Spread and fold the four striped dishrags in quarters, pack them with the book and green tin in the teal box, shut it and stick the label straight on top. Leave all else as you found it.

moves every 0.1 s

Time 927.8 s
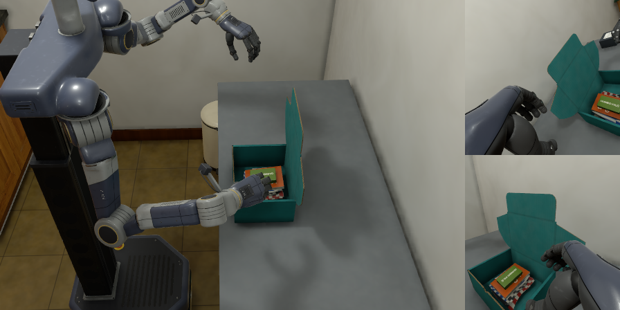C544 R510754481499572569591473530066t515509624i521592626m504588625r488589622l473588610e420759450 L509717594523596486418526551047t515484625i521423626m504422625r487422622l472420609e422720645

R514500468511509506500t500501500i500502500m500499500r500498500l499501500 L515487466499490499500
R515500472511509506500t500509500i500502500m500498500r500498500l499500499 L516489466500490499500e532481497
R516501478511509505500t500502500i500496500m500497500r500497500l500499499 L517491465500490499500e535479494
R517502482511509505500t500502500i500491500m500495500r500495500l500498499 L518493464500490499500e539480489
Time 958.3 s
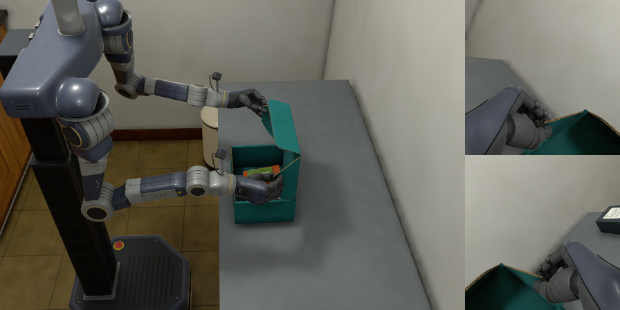C544 R532753489572526564566500425000t515540625i521554626m504554625r488553621l473551609e402763476 L527753570579526444442499418000t515462624i521447625m504448624r488447621l473450609e404756612

R494499508t501504499i500497499m500499499l500499500 L495499492t500496499i500502499m500502499
R493499508500498500500t500501500i500499500m500499500r500499500 L494500493500501501500t500500499i500500499m500499500
R493499507499496500500t500499500i500501500m500501500r500501500l501500499 L493500493501503501500t500501500i500499500m500498500r500498500l500498500
R494499506499495501500r500499500l500501500 L494500493501505501500i500499500m500499500r500499500
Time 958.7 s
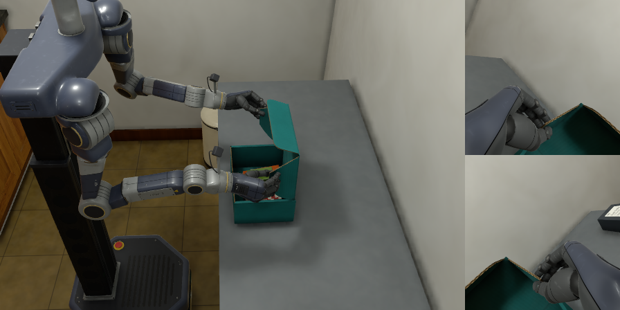C544 R529753492570527566569500427003t515538625i521556626m504555625r488554620l473550609e400763477 L525753567577527442440500420003t515463624i521445626m504446625r488446621l473449609e403756612

R494499506499495502500r500501500l500501500 L495499494501506502500t500501500i500499500m500499500r500498500l500498500
R494499506498494502500t500501499i500498499l500501500 L495499493502506502500
R495499506497494502500t500493499i500508499m500508499r500509500l500511500 L495499494502505502500t500510500i500491500m500490500r500491500l499488500
R495498506497495502500t500493499m500509500r500507501l499513501 L496499493502505502500t500508500i500492499r500493500
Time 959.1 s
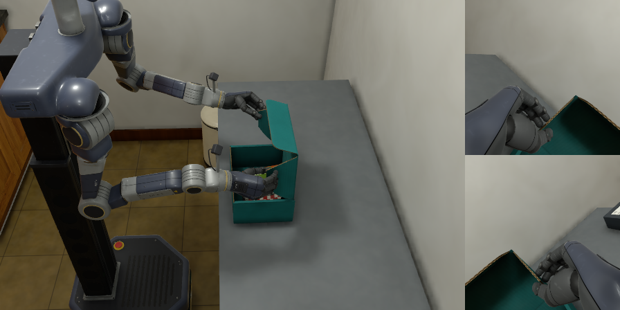C544 R527753495563531571574500433012t515534624i521562626m504560624r488559620l473557609e400763477 L523753564571531437434499425014t515468624i521438626m504440625r488441621l472442609e405752618

R495498506497495502500t500492499i500507498m500509500r500508501l500509500 L496498493503505503500t500508500i500490499m500491500r500491500l499488500
R496499506497494503500t500497500i500503499m500502501l500505500 L497498494503505504500t500501500i500495499m500498500r500496500l500495500
R497498506496494503500t500495500i500505498m500504500r500507500l500508500 L497498494503505504500t500503500i500493499m500496500r500493500l501492500
R497498505496495503500t500498500i500502499m500502500r500504500l500506500 L498498494503506503500t500501500i500497500m500498501r500497500l501496500
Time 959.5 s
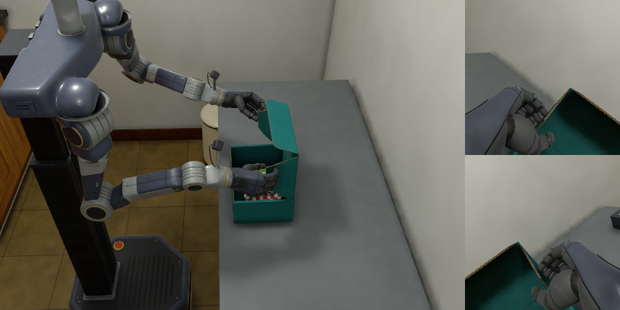C544 R525753498556538574580500440026t515527624i521570624m504567625r488566621l472568609e402763476 L522753561564538433428499431028t515473624i521429624m504433625r488433621l473431609e410748625

R497498504497495502500t500495500i501504499m500505500r500505500l500507500 L498498494503506503500t500504500i500495500m500495500r500495500l500495500
R497498504497495502500i501502500m500504500r500503500 L498498494504505503500t500502500i500498500m501497500r500498500
R497498504496495502500i501502500r500503500l500504500 L498498495504505502500t500503500i500498500m501496500r500497500l500497500
R498498504496495502500t500497500i500499500r500503500 L498499495503505502500t500503500r500497500l500497500
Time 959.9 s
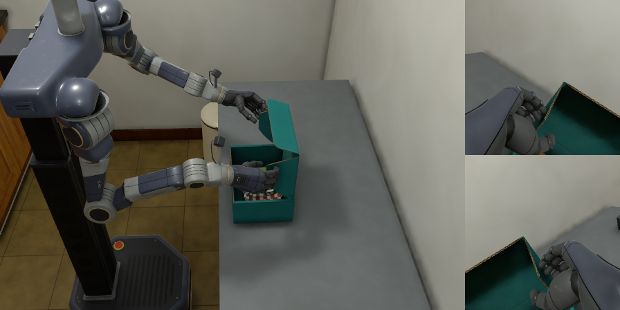C544 R524752500549544575584500446035t515524624i521576624m504572625r488571621l472573609e404763474 L521752559557544431423500437035t515476624i521424625m504428625r488429621l473428609e415742631

R498499504497496502500i500498500 L498499496503504502500m500499500r500498500
R498499503497496502500i500501501l500501500 L499498496502504502500t500502500r500498500l500498500
R499499503498496501500i500496501l500501500 L499498496502503502500i500502501
R499499502498497501500i500499501m500501500r500501500l500501500 L499499497502503501500t500501500i500500501e510488507
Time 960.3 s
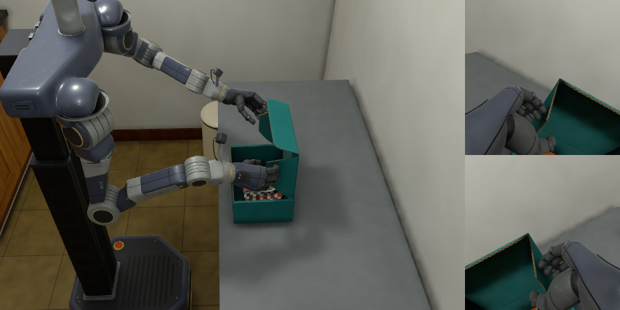C544 R524752501544548576587500450037t515522624i521576625m504572625r488572621l472574609e407763472 L520752558552548429420499441038t515478624i521424625m504428625r488427621l473425609e419737634

R499499501498498501500t500504500i500499500m500499500 L499499498502503501500i500504500
R499499501499498501500t500499500i500497500m500501500 L499499499i501505500
Ri500495500
Rm500501500 L499499498500501500500i500505500
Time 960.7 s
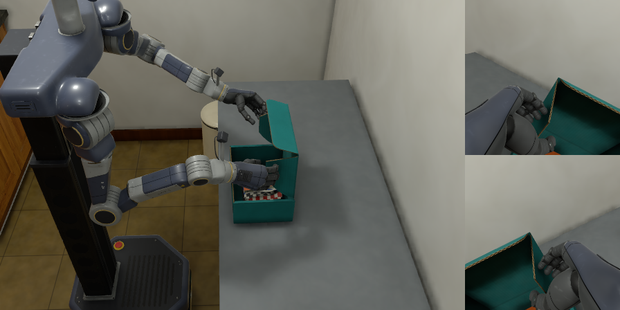C544 R524752501542550576588500452037t515522624i521574626m504573625r488573621l472575609e409763472 L520752557550550429418499442037t515479624i521426626m504428625r488427621l473425609e421734636

Ri500496500 Li500504499
Ri500496499 Li500504499
hold
hold
R498500500i501498500 L498500499
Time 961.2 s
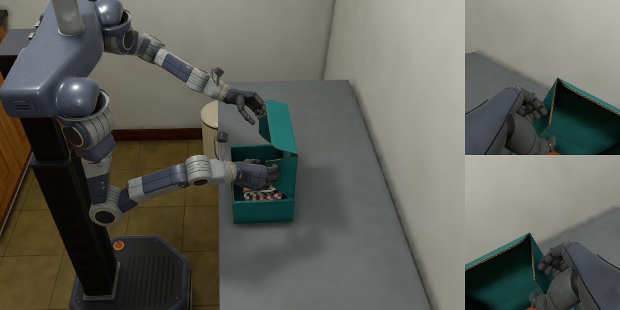C544 R524752501542549576588500452036t515521624i521572625m504573625r488573621l472575609e409763472 L520752557550550429418499443036t515479624i521429625m504428625r488427621l473425609e422734637

R497500500 L497500499501500500500
R496501500499500500500 L496501499
R495501500i500498500 L495502499501501500500i500501500
R493502500499499500500 L493502499501501501500
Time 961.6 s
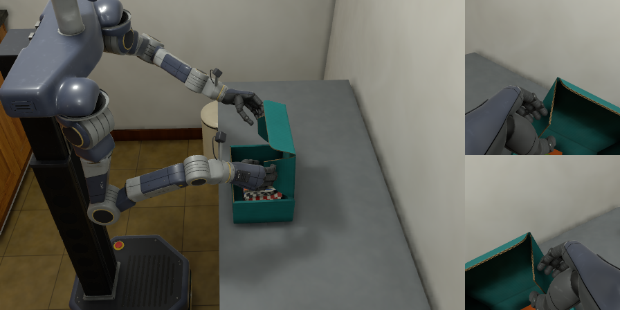C544 R522753501542550576588500452036t515521624i521572625m504573625r488573621l472575609e407763472 L519753557549551429418500443036t515479624i521428625m504428625r488427621l473425609e421734637

R493503499498499501500 L492503499501501501500
R492503499i500499500 L492504499
R492504499499500501500 L492504499502501500500
R492504499499499500500 L492504499502501501500i500501500
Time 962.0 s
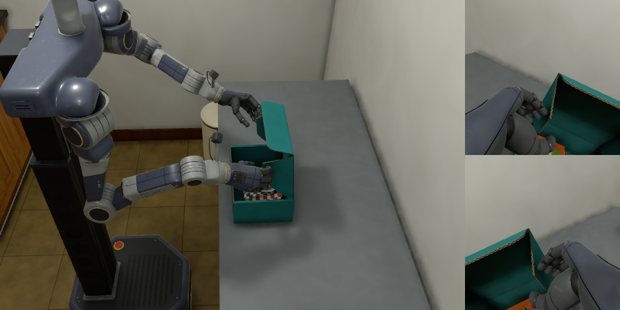C544 R519755501540553575588500453036t515521624i521572626m504573625r488573621l472575609e404763474 L516755557548553430417500444036t515479624i521428625m504428625r488427621l473425609e418734637

R492504499498499500500 L493504499501501501500
R493504499 L492504499501501501500
R493504499499499501500 L492504499501501501500i500501500
R492504499499498501500 L493504499502501501500
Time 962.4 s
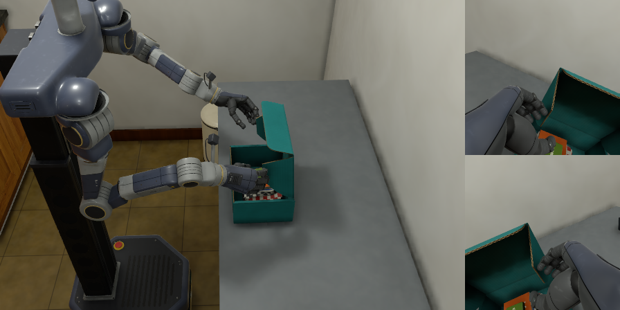C544 R516757501539554574589500454036t515521624i521572626m504573625r488573621l472575609e401763476 L513757557546554430416500445036t515479624i521428626m504428625r488427621l473425609e416734638

R492505499i499500500 L493505499
R493505499499499501500 L493505499501501500500i500501500
R493505499498499501500 L492505499501502501500
R493505499 L493505499
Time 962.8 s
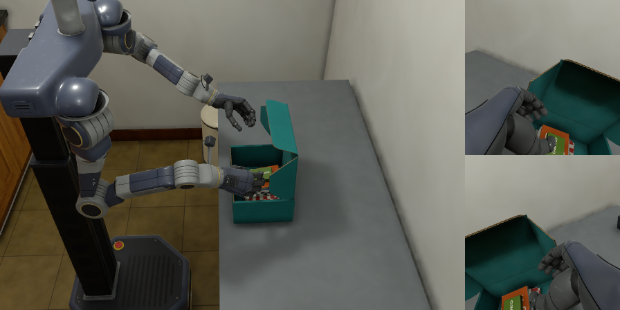C544 R513759501537557574590500455036t515521624i520572626m504573625r488573621l472575609e399762478 L510759557544556430415500447036t515479624i521429626m504428625r488427621l473425609e414734638

R493505499499499500500i501500500 L493505499501501501500i500499500
R493505499499499500500 L493505499501501501500
R494505499499499501500 L494505500502501500500
R494505499499499501500 L494505500
